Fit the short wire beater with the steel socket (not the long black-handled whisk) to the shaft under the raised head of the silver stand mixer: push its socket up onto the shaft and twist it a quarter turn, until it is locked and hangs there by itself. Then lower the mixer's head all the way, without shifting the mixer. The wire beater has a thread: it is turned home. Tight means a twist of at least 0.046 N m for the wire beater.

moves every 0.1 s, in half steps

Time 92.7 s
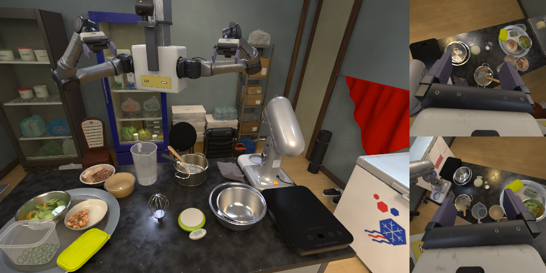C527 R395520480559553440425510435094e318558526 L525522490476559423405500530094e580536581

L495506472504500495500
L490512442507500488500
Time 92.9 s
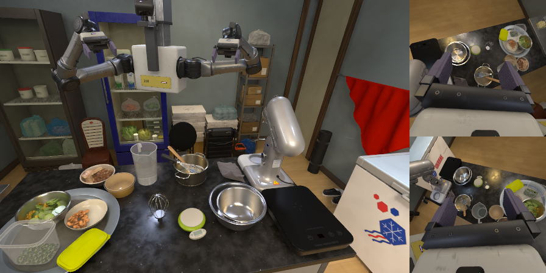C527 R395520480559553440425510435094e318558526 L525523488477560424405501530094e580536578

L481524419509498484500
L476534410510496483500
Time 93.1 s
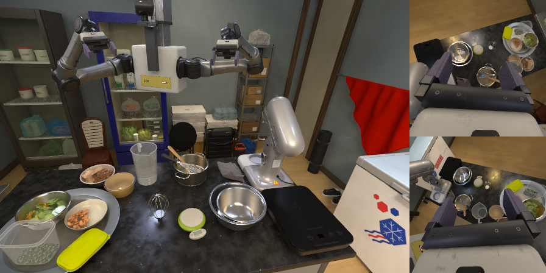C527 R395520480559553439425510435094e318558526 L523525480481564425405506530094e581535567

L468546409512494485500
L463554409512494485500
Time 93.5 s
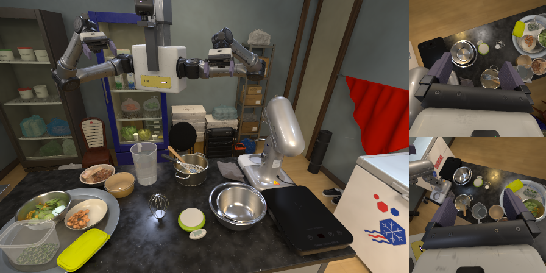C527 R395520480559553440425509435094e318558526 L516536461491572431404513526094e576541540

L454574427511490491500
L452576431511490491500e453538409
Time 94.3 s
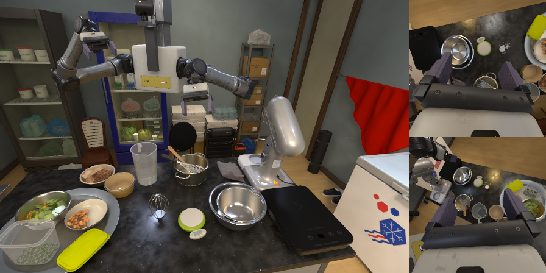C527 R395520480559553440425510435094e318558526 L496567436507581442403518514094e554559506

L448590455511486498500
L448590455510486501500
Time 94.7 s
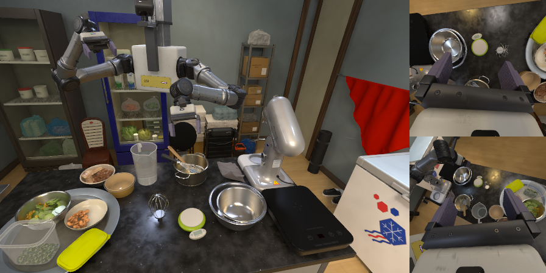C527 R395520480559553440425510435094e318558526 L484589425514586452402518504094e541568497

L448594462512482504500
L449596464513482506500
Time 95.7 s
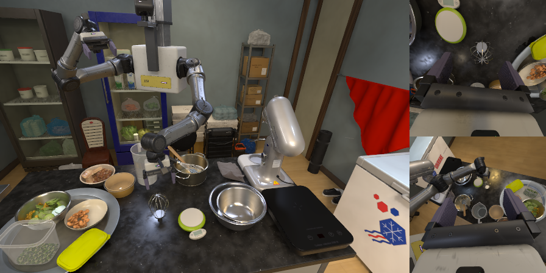C527 R395520480559553440425510435094e318558526 L460639411511599487405506468094e498585486

L487544494516480516500
L492534496513484513500
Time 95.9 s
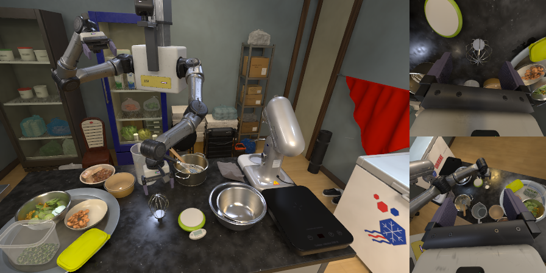C527 R395520480559553440425509435094e318558526 L459643411507599492407504463094e492585486

L495524496509488511500
L496516501507490507500
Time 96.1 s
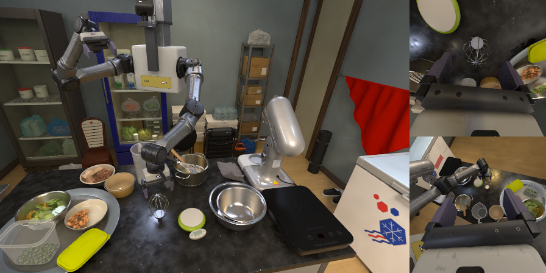C527 R395520480559553440425509435094e318558526 L458646411502600498410501457094e488584485

L498508501
L500504500501498502500
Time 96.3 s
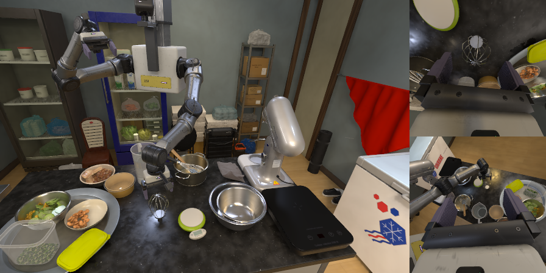C527 R395520480559553440425510435094e318558526 L457648411500600500411500455094e486584485

hold
hold
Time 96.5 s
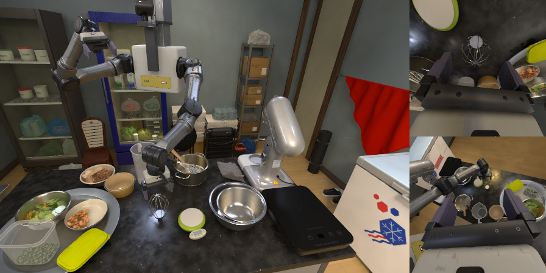C527 R395520480559553440425510435094e318558526 L457648411500600500411500455094e486584485

hold
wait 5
R500510500e500510500 L500508500e500508500
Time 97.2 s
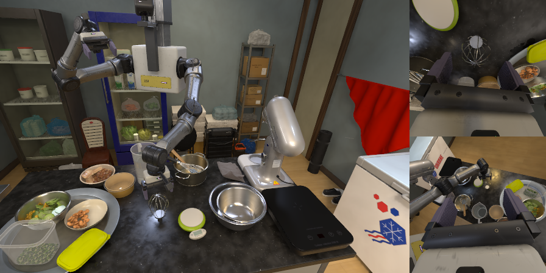C527 R395520480559553440425510435094e318558526 L457648411500600500411500455094e486584485

R500526500e500526500 L500524500e500524500
R500542500e500540500 L501542502e498538501
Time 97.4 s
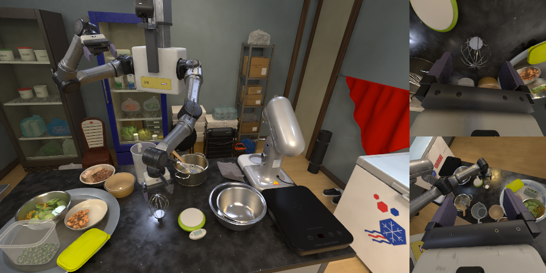C527 R395522480559553440425510435094e318561526 L457650411500600500411500455094e486586485

R500546500e498546501 L501548502e496542501
R500544500e498544501 L500544500e496540501
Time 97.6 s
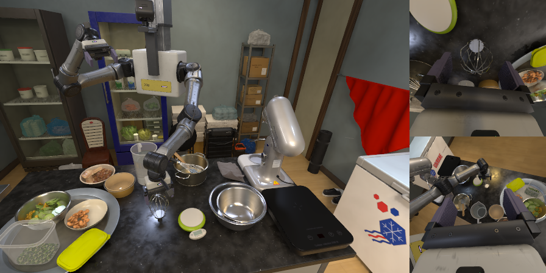C527 R395529480559553440425510435094e318565526 L458656411500600500411500455094e486591485

R500534500e500536500 L499534498e502538499
R500518500e501520497 L499518498e506526498
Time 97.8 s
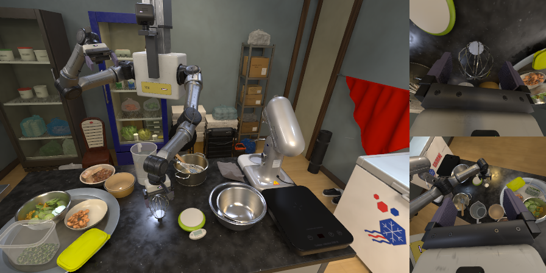C527 R395532480559553440425510435094e318569526 L458660411500600500411500455094e486595485

R500504500 Le504510499
hold
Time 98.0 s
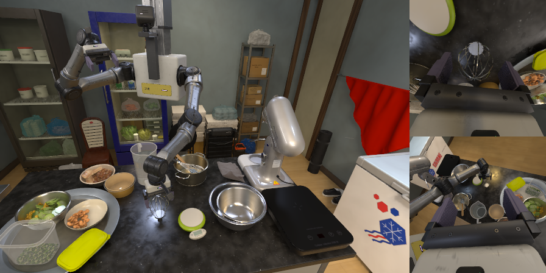C527 R395532480559553440425510435094e318570526 L457660411500600500411500455094e486596485

hold
hold
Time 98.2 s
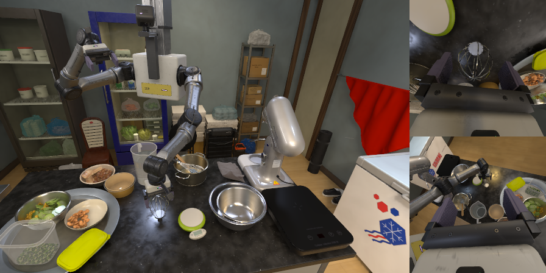C527 R395532480559553440425510435094e318570526 L457660411500600500411500455094e486596485

L494508516
L488514529500498500500
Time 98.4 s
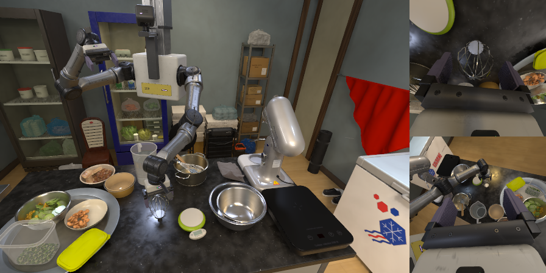C527 R395532480559553439425509435094e318570526 L456660412500600500411500455094e487597486

L490524531
L492528520500498500500
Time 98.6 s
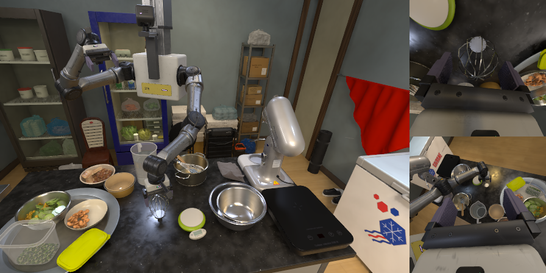C527 R395532480559553440425510435094e318570526 L456663416500600500411500454094e491600487

L496532508
L499534503
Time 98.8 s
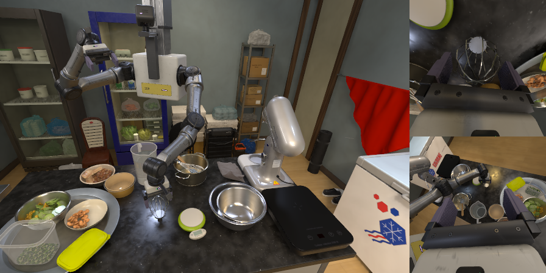C527 R395532480559553440425510435094e318570526 L455667416500600500411500454094e490602488

L501532502
L498526501
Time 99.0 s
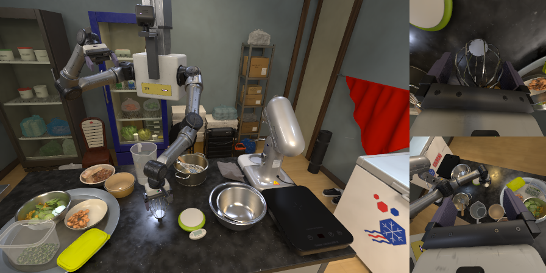C527 R395532480559553440425510435094e318570526 L455669416500600500411500454094e488602488

hold
L500504500
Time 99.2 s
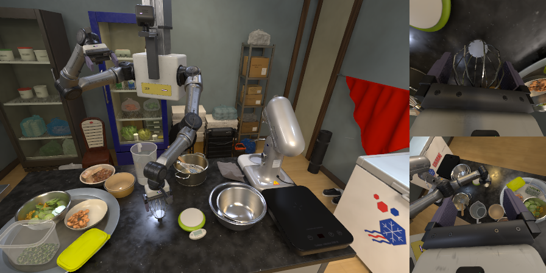C527 R395532480559553440425510435094e318570526 L455671416500600500411500454094e487602488

L502500499
L502500499500500500460
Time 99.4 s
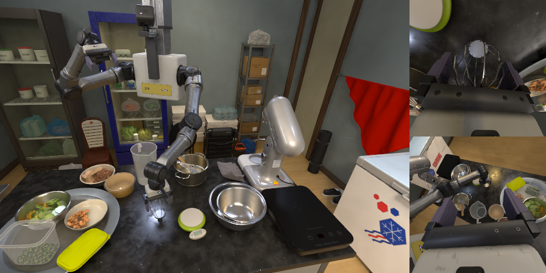C527 R395532480559553440425510435094e318570526 L455671416500600500411500454094e487602489

L500500500500500500460
L500500500500500500460
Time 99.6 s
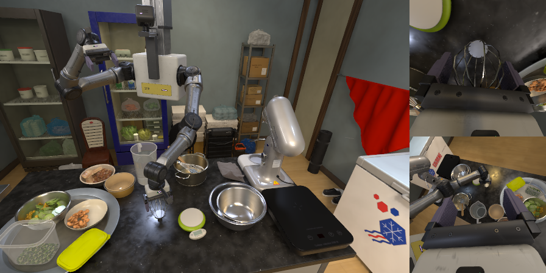C527 R395532480559553440425510435094e318570526 L455671416500600500411500454094e487602488

hold
L500500500500500500460
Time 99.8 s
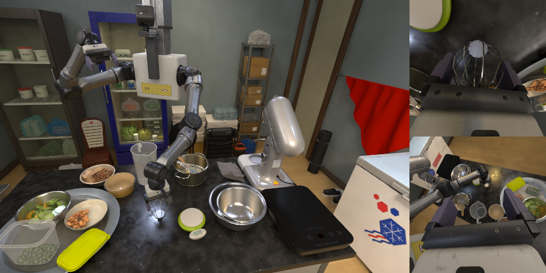C527 R395532480559553440425510435094e318570526 L455671416500600500411500454086e487602488

L500500500500500500490
L500492500500500500490
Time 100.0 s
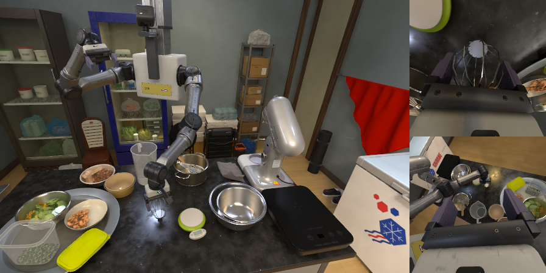C527 R395532480559553440425510435094e318570526 L455671416500600500411500454086e487602488

L500478500500500500490
L500462500
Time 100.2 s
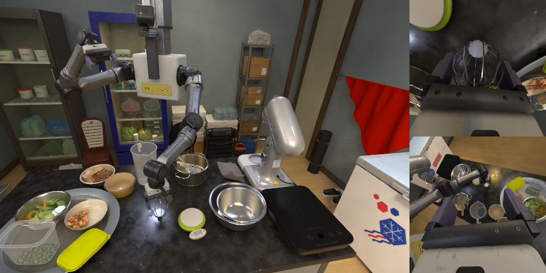C527 R395532480559553440425510435094e318570526 L455669417500600500411500454086e488602488

L501450497
L499446498
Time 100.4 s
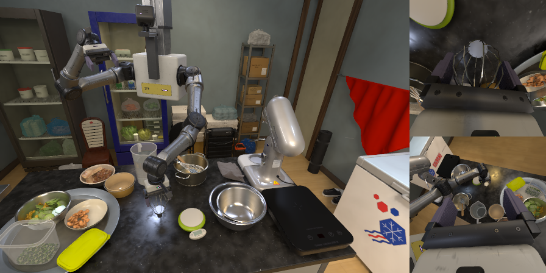C527 R395532480559553440425510435094e318570526 L455663416500600500411500454086e491601488

L500448500
L500456500
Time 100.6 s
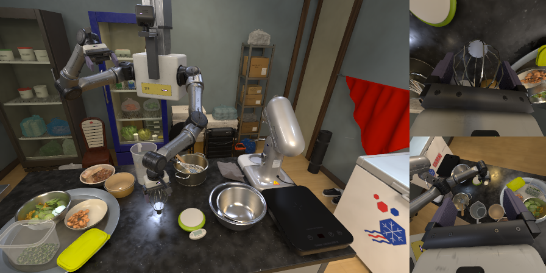C527 R395532480559553440425510435094e318570526 L455657416500600499411500454086e494600487

L500464500
L499476498
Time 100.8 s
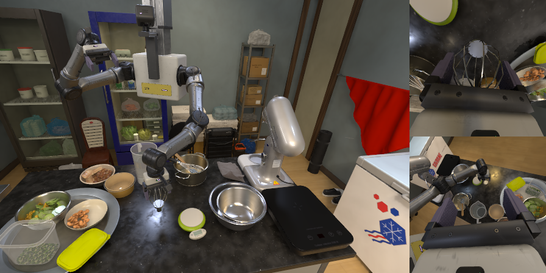C527 R395532480559553440425510435094e318570526 L455655416500600500411500454086e495599487

L500488500
hold
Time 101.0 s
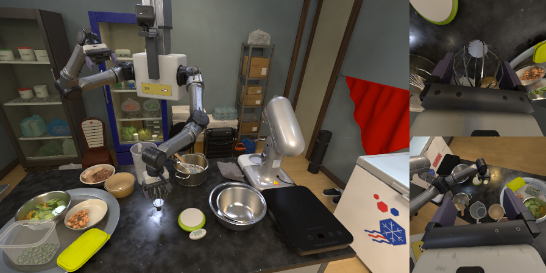C527 R395532480559553440425510435094e318570526 L455653416500600500411500454086e496598487

L500500500
hold
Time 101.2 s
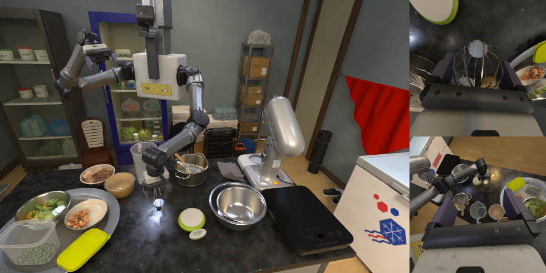C527 R395532480559553440425510435094e318570526 L455653416500600500411500454086e496598487

L501496502499500506500
L504492507498498516500
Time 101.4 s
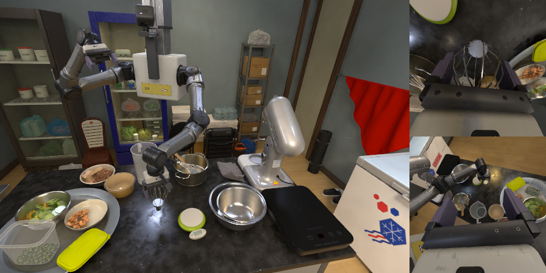C527 R395532480559553440425509435094e318570526 L455653417497600499411497454086e497599487

L511488512497496524500
L514486517494496531500
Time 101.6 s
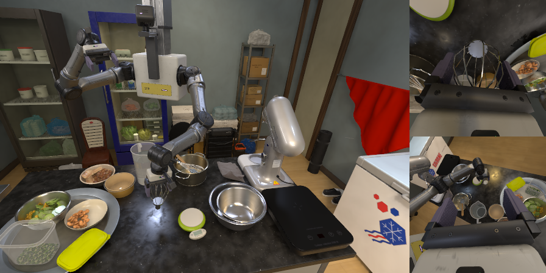C527 R395532480559553440425510435094e318570526 L456652418488599498413488452086e502600489

L517482522493494536500
L519482525492494539500
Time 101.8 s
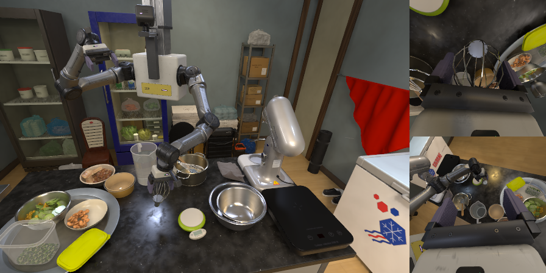C527 R395532480559553440425510435094e318570526 L458650421475597494417475451086e510603492

L522482529491492537500
L523480530491492537500
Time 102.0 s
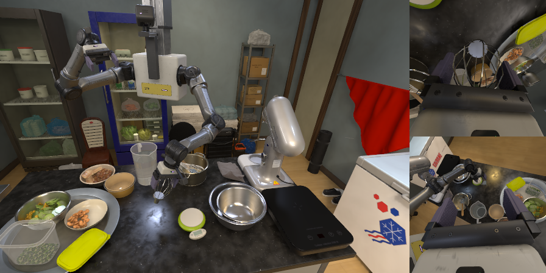C527 R395532480559553440425510435094e318570526 L460648424462592490422463450086e518606497

L524480532488492537500e568532558
L526482535488490537500
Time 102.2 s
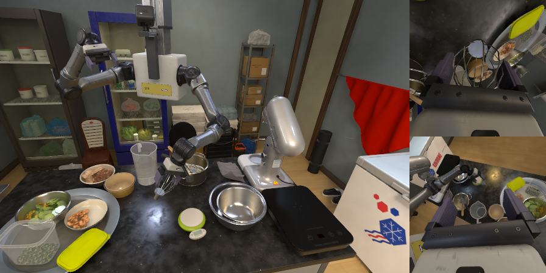C527 R395532480559553440425510435094e318570526 L463646427451586485429450449086e525609503

L530482540488490537500
L532482541487488535500
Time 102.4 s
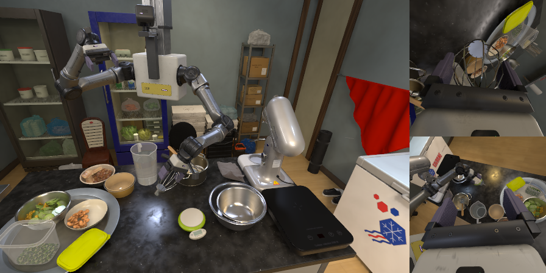C527 R395532480559553440425510435094e318570526 L466644431441578479439440449086e532612510

L535482544486488533500
L537482548486486533500
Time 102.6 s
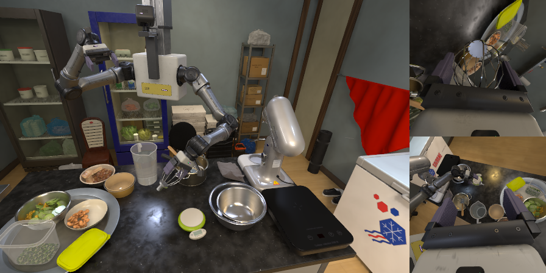C527 R395532480559553440425510435094e318570526 L469642435435571474446432449086e539614518

L540482553485486534500
L544484555483484533500
